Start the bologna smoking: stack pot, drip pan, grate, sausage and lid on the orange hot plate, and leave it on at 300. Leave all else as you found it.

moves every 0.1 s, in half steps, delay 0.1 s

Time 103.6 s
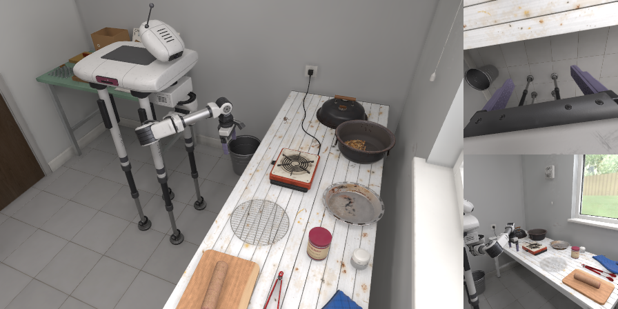C538 R488742575508600502468504405110e399698543

hold
R502496497498500499500
R510478490498500493500
R524446478495498484500
R537410465489496471500
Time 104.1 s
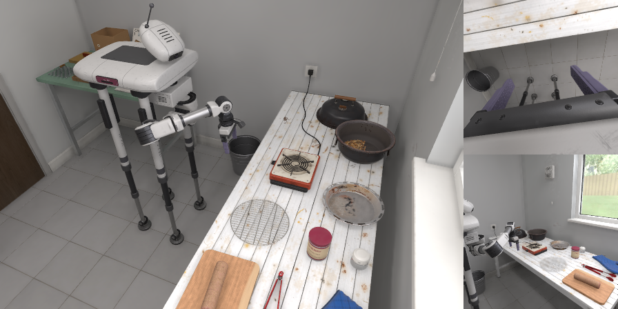C538 R491736572514599500469504405110e399698544

R540376455487494462500
R535344451482492455500
R524318453478492450500e475478519
R508304461477492449500
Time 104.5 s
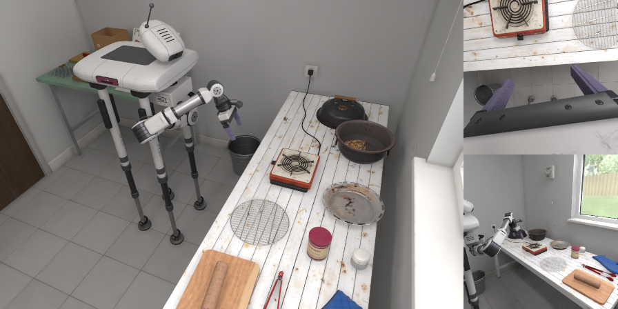C538 R498704562545589489475501403110e395694547

R488304470475492450500
R472318481477492454500
R463342489480492461500
R464378497482494471500
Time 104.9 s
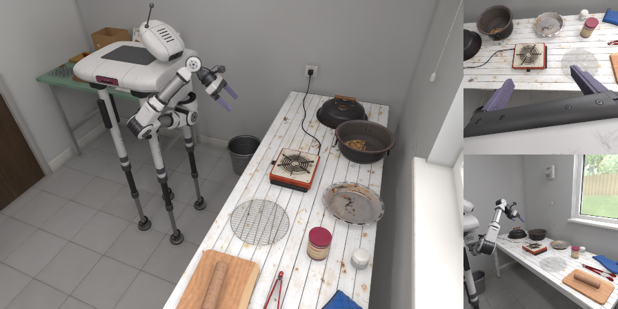C538 R494669558570569480479493402110e391691550

R473420499488496480500
R486462499493498489500
R496490499498500496500
hold
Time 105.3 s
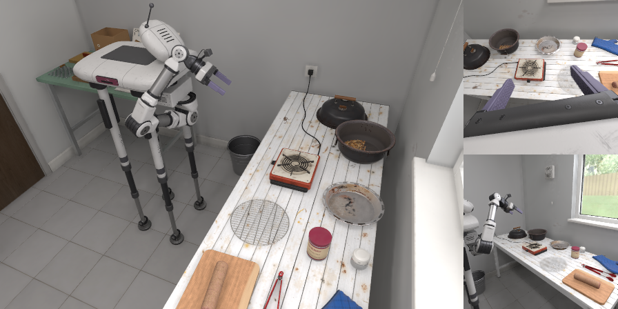C538 R489654558578558477480488403110e389690552

hold
R519514502497498500460
R539530502496494502460
R561546507491484505460
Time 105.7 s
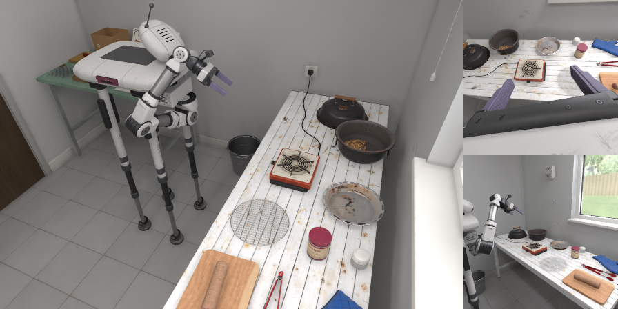C538 R493657558579558478482487402106e390691550

R575556508485478509460
R584560510481474511460
R585560511481472511473
R585560511481470511500
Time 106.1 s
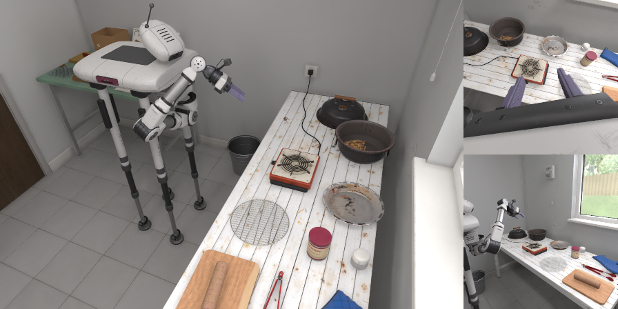C538 R511670560577562485503474404050e402693544

R585560511481470511500
R585558511481470511500
R585556511480472510500
R587556512480472510500
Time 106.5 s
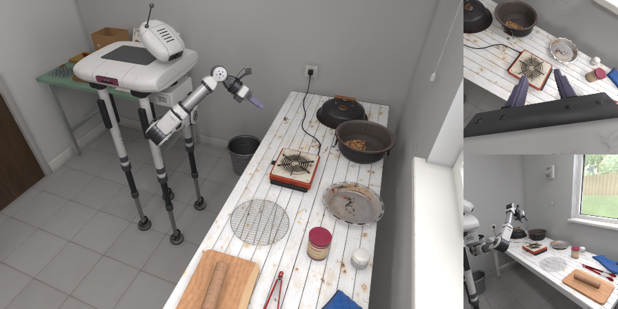C538 R530683562574566494527462412050e417695540

R586556514481472511500
R586554514481472511500
R587554512481470511500
R587554512481470511500
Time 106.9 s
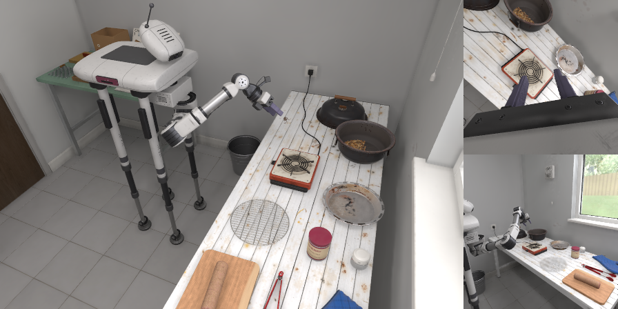C538 R549695565569572500549453426050e434696539

R587554512480472510500
R587552512480472510500
R587552512481472511500
R584552512481472511500
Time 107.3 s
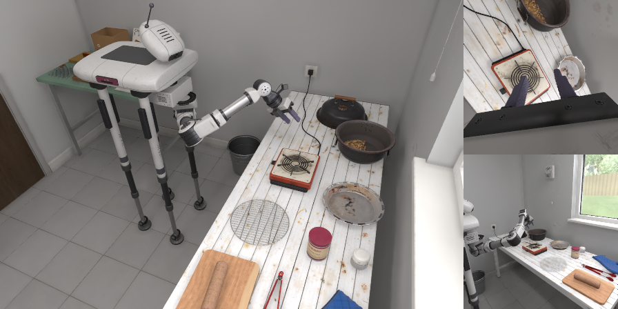C538 R566705568563577503565449444050e448697540

R584552512480472510500
R584554512480472510500
R583558514481472511500
R580560514481472511500
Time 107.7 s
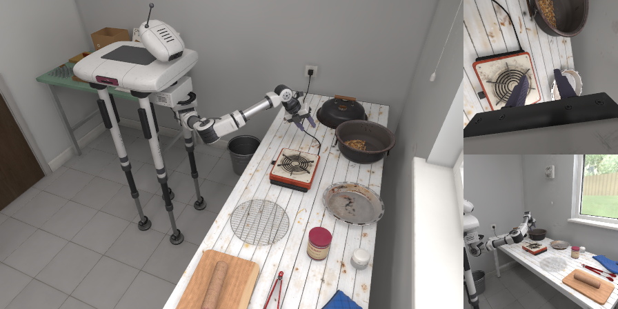C538 R586719571554584505581449471050e472700548

R579562513481470511500
R571566513483472509500
R563570511483474509500
R545562507484478508500
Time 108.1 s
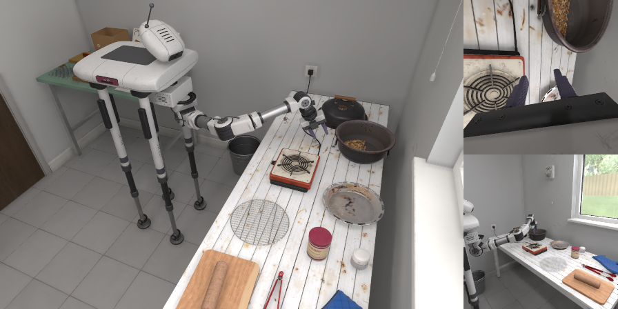C538 R602734574546589504589454496050e488705559

R529546505489484504500
R514522501494492501500
hold
R500500500
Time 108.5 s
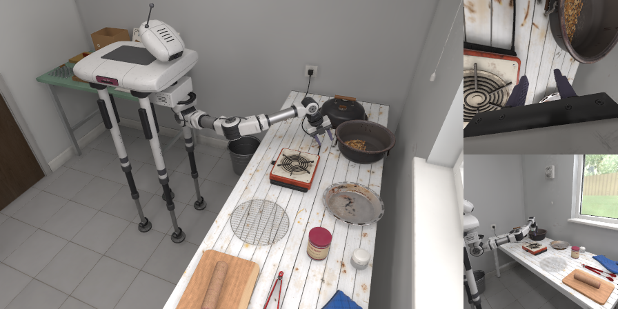C538 R606740575544590503590456505050e493707562

hold
B501499501
B506494508
B516486520
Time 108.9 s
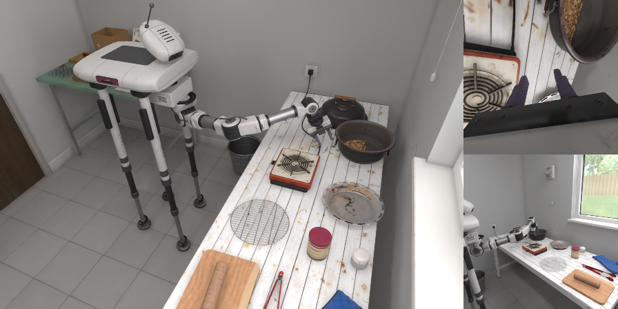C538 R607740575544590503589456505050e493707562

B525477533
R501504498 B531472540
B531472539
B526477532
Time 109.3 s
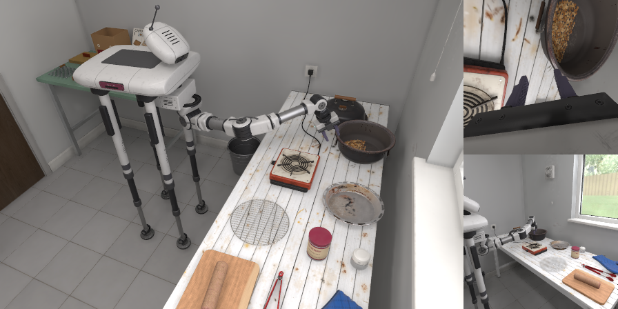C538 R621740586544590508588456516050e509707560

B516485520
hold
hold
hold
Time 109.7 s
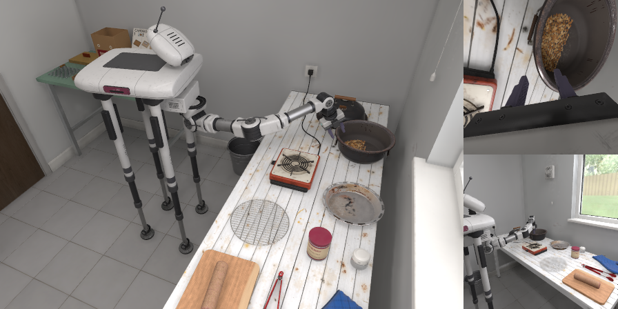C538 R625740590543590509588456519050e515707560

hold
hold
hold
R508518503
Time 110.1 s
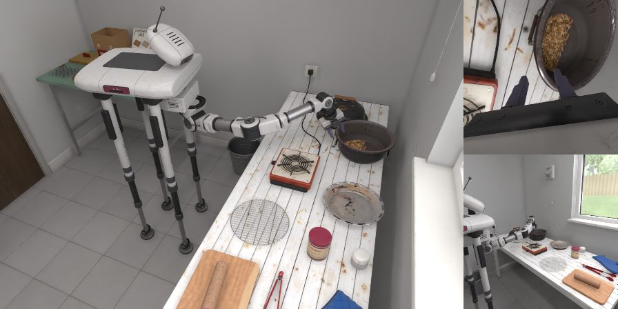C538 R625740590543590509588456519050e514707560

R517538508
R523552510500498500500
R525556510
R525556507
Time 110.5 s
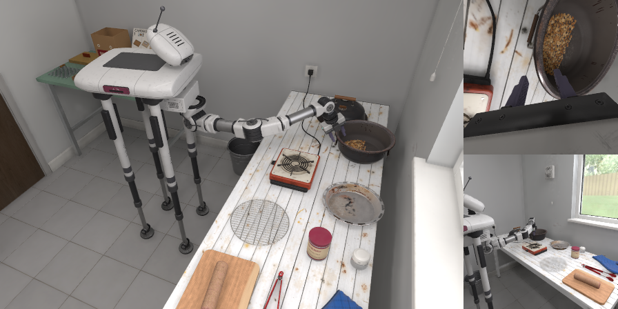C538 R629750592543590510588456519050e518712563

R523550506
R520542503
R516538505500500500460
R515532504500500500460
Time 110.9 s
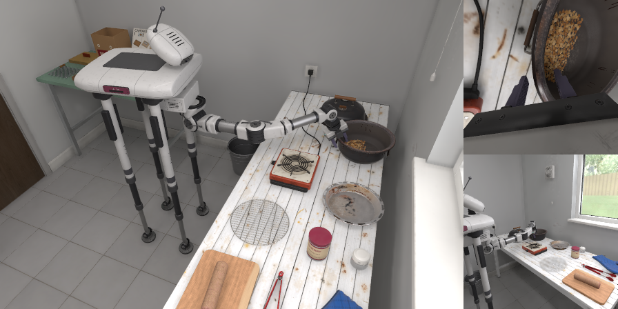C538 R634760593543590510588456519050e521717567

R513524503500500500460
R507514501
R502506501500500500461
hold
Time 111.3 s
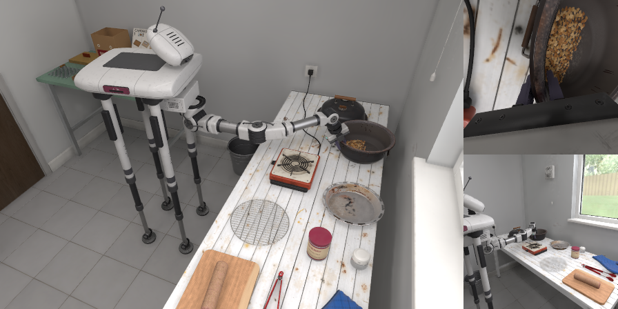C538 R635764593542590510588457519020e522719570

R502498501500500497500
hold
hold
hold
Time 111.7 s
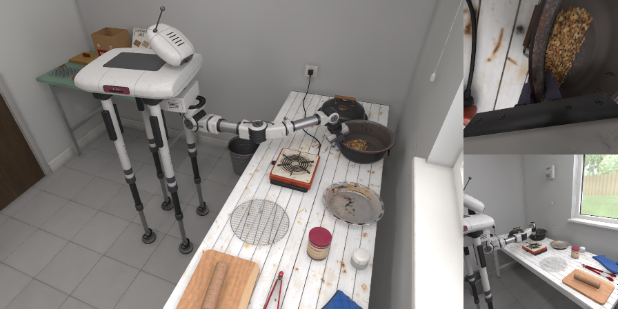C538 R635764593541591509589458520019e523718570

hold
hold
R503480500
R503458500
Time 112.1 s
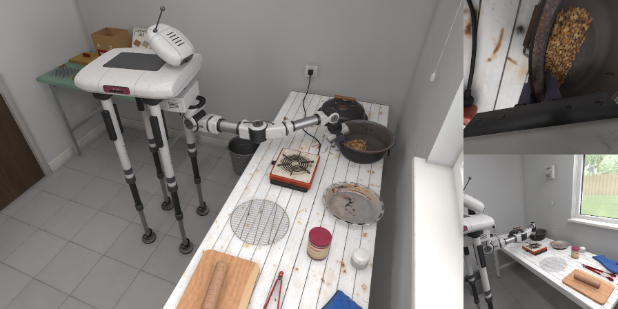C538 R635764593540591509589459520019e523718571

R500422497502504491500
R489394489503508487500
R466396469501512488500
R446416455502516491500
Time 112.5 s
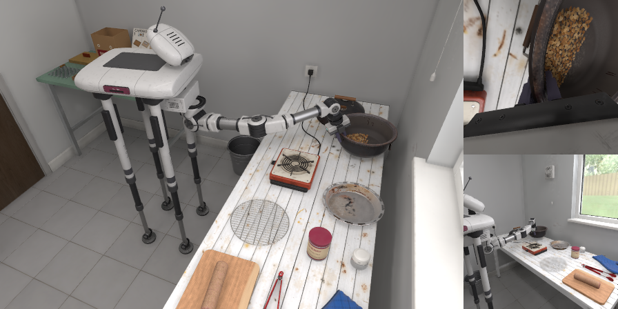C538 R631746590540591507590459515019e520709568

R427440448502516491500
R414458448502514491500
R407474447502516491500
R404482451502516491500
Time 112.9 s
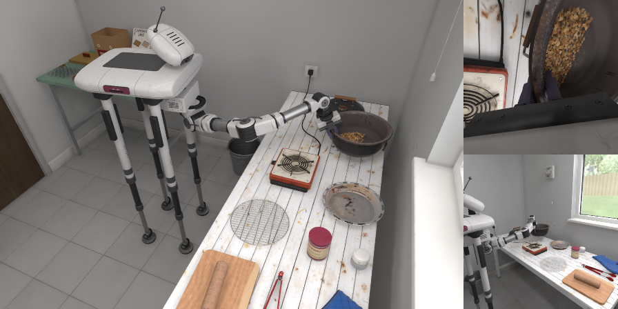C538 R613738579541591501591459503019e505703550

R400488455501516493500
R397492463501516493500
R398498471501514493500e404504438
R402502477501514493500e409508447
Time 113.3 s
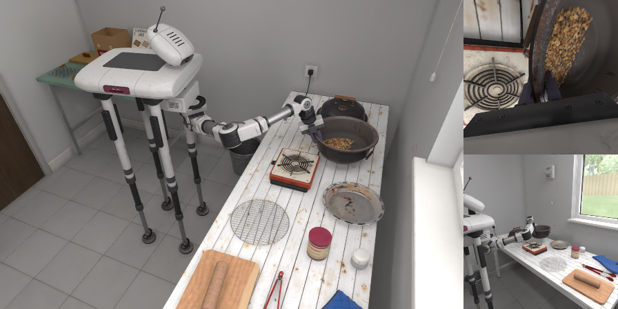C538 R593738571541591496591459493019e490701539

R420506486501512493500e424504461
R442506496501508493500
R472502501499502492500
hold
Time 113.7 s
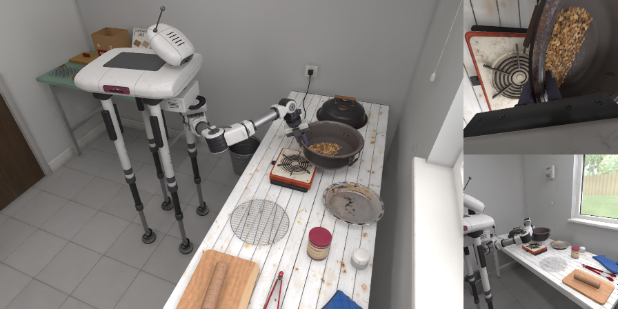C538 R577740569540591494590459486019e475701531

hold
hold
R500492500499502489500
R500492500498502486500
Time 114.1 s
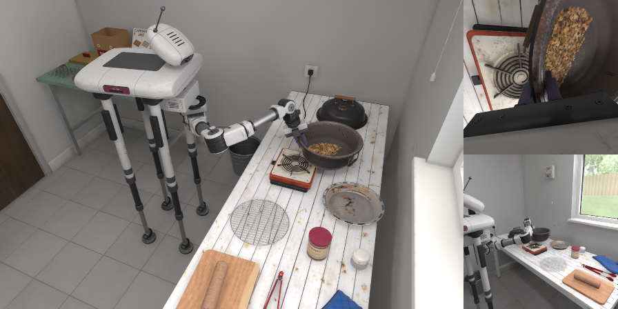C538 R578740569541591493590459485019e475702531

R500490500498500486500
hold
hold
R501494498497500490500
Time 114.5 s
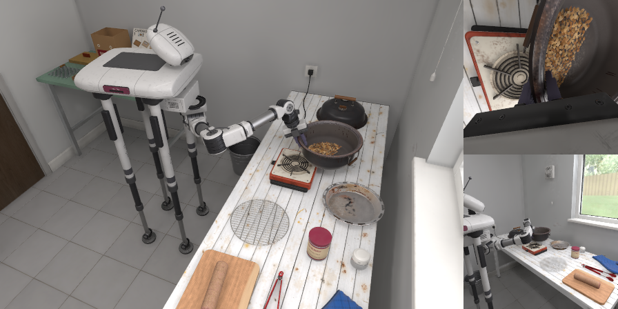C538 R577740569543590493589457485019e474702530

hold
R500492500499500489500
hold
hold
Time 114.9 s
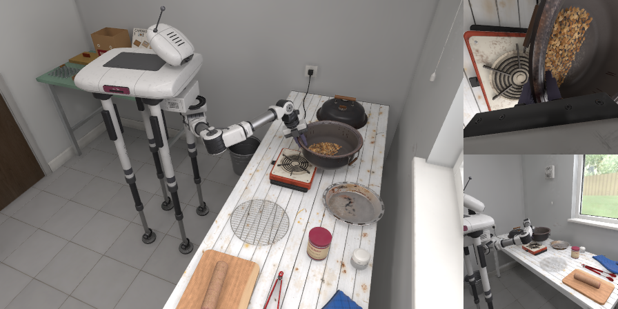C538 R577741569544590493589456485019e473702530

hold
hold
hold
R478490498
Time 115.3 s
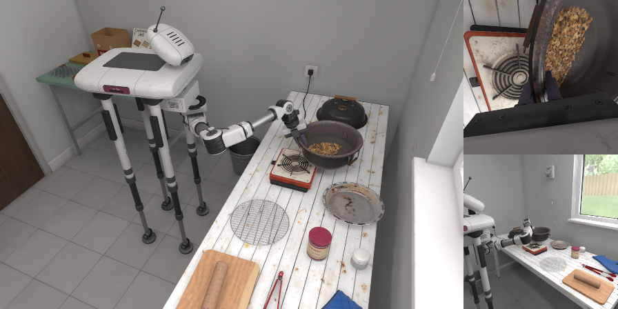C538 R577741569544590493589456486019e473702530

R456490498
R432490496
R420492496
R412494495499500494500
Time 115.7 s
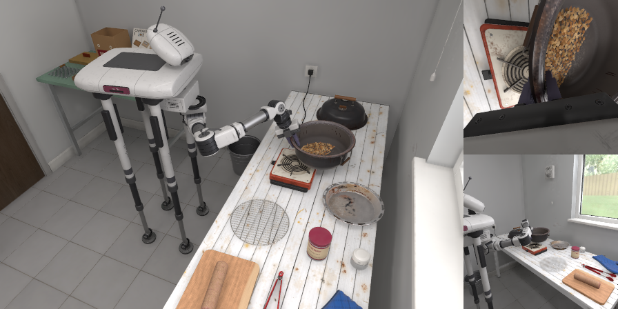C538 R564740569544589493588455486019e461702527

R413494498
R416496498
R424500497498500493500
R438512498498500496500
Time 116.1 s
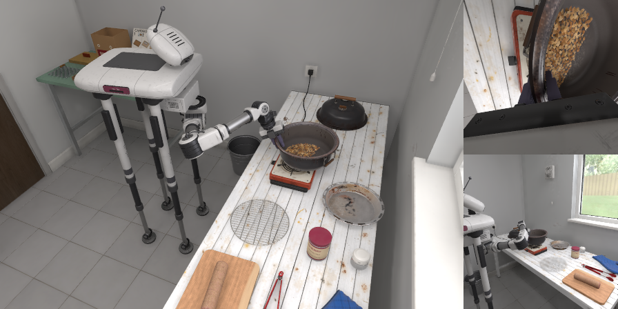C538 R548741568543590493589456486019e449703525

R458524498
R478528498499500494500
R494528498500500503531
R502514501
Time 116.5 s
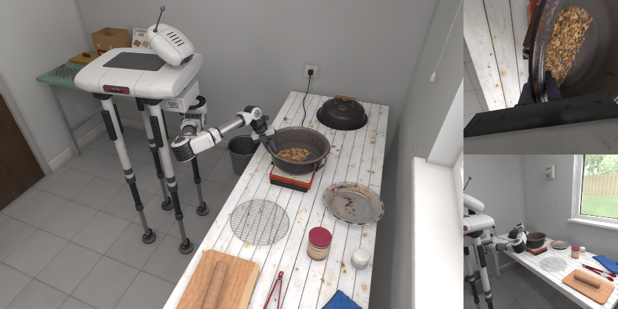C538 R540747568539592493591460486020e441705524

hold
R500506500500500497500
hold
hold
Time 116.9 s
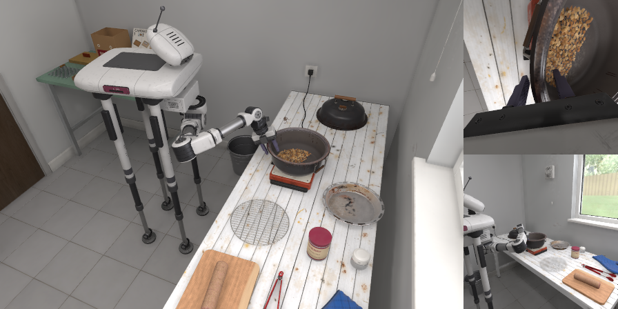C538 R540748568541591493590459486050e441706524

hold
hold
R492482501
R482462504
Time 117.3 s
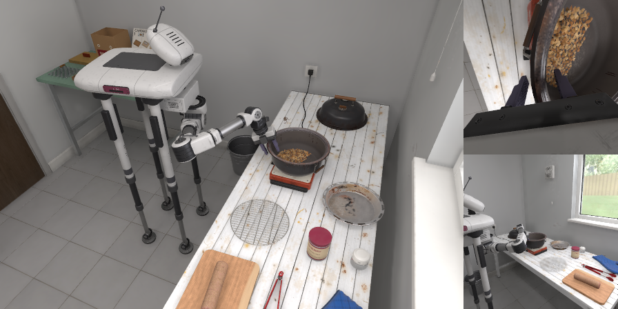C538 R540748568541591493590459486050e441706524

R476448504
R474440505500500500474
R471430505
R466418504
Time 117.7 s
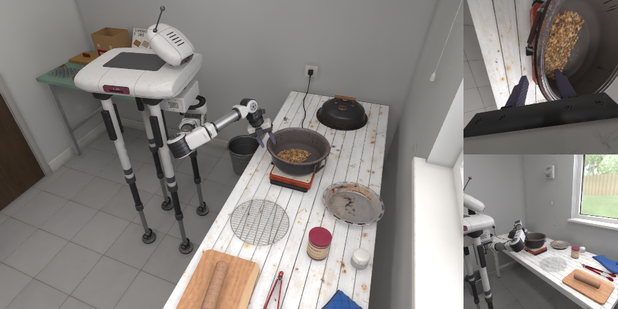C538 R534734569541591492590458486050e436700525

R466408499501498496500
R471400488501494493500
R486404466502492491500
R502414446501492488500
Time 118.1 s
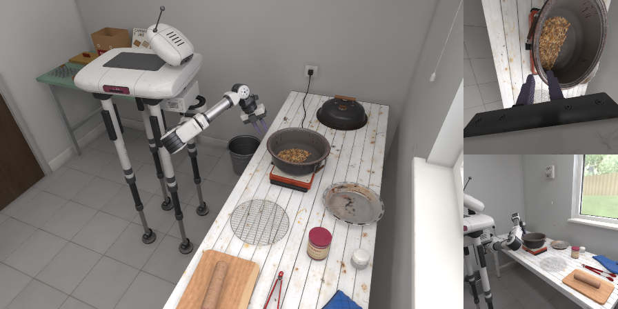C538 R528713566546589495588454489024e429696527

R522440423501492488500
R540468410500492490500
R554496405499492489500
R560514407500492487500
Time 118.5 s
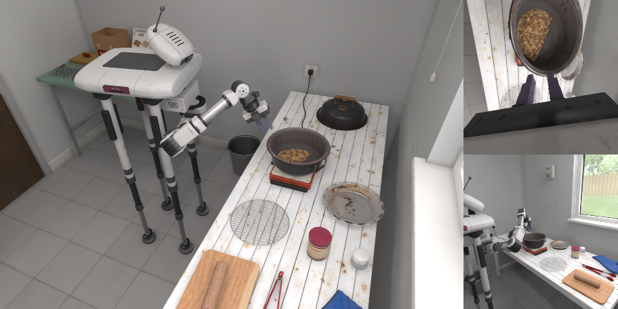C538 R535704548553585498584447494024e431702525

R562530411500492487500
R564540415499492489500
R563546420499492489500
R561552421500494487500
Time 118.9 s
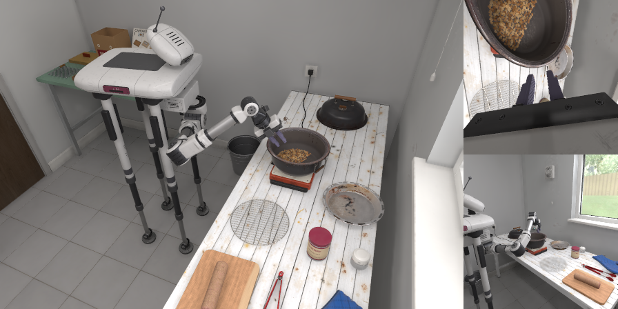C538 R549711529560580503580440500024e437712523

R561560426500494487500
R560564430499492489500
R562568434499492489500
R559572437500492487500
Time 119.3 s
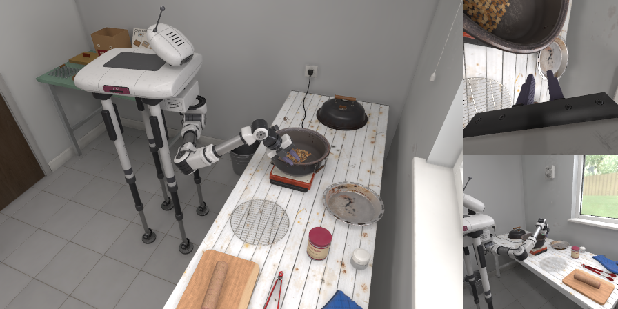C538 R561725513567574507574433504024e444724522

R557576440500492487500
R556580445500492487500
R555584449499494489500
R552586452499494489500
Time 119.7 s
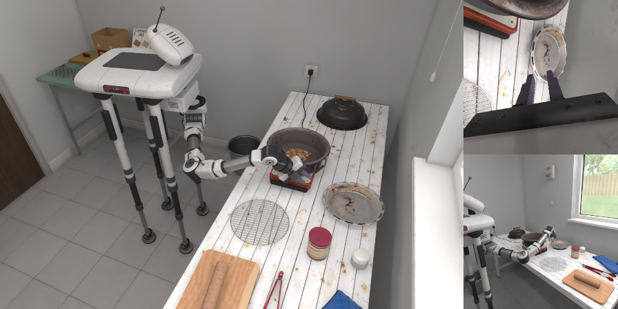C538 R573741501573568511567427508024e452735523

R548588458500492487500
R543588465500492487500
R535574474499494492500
R525554484499496494500
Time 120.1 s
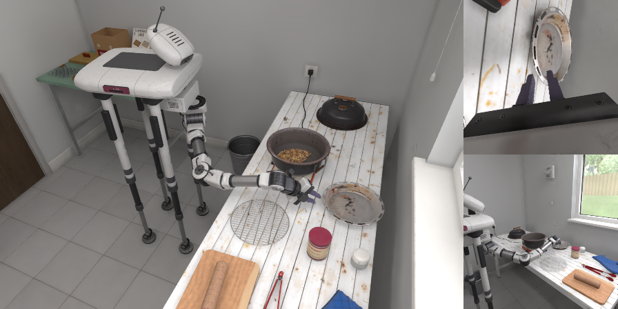C538 R583759493577562516561421511024e461745526

R512528491
R504510498
R500500500
hold
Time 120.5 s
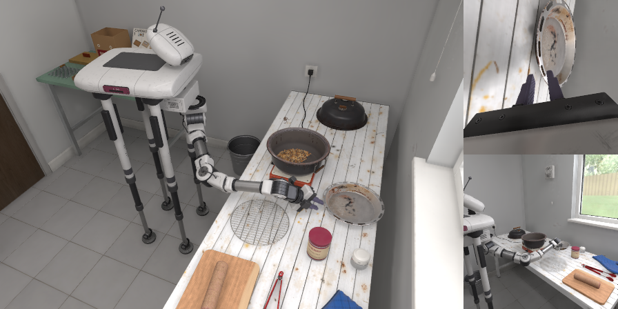C538 R584763492578561516559420512024e462747527

R503502500
R515508504
R529514508
R540522511
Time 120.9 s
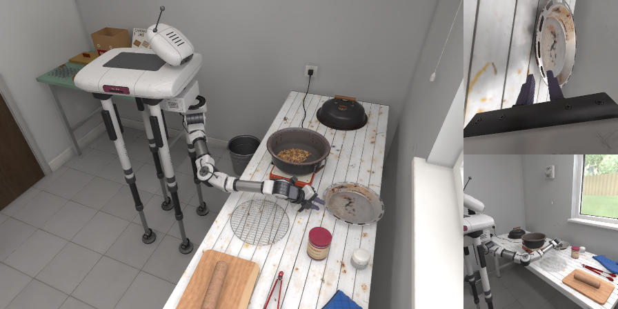C538 R587765492578561516559421512024e465747528

R543528510
R538530510
R532526507
R526520505
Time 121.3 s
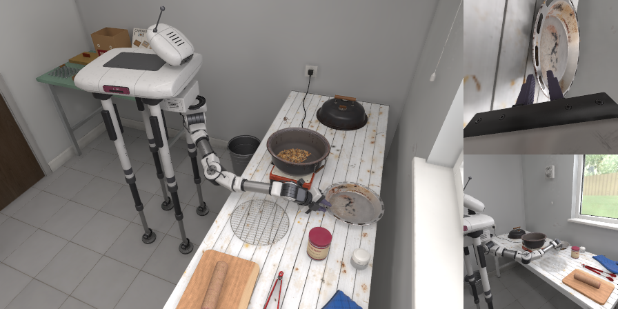C538 R596771494578561516560421512024e473747530

R522516504
R512510501
hold
hold
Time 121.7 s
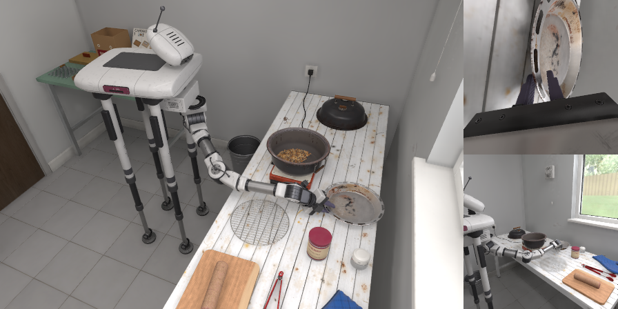C538 R599773495578561516559420512024e476747531

R500500500500500500476
R500500500
hold
hold
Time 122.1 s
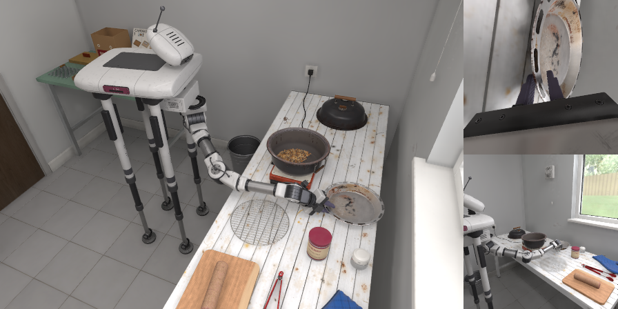C538 R599773495578561516559420512022e476747531

hold
hold
hold
hold
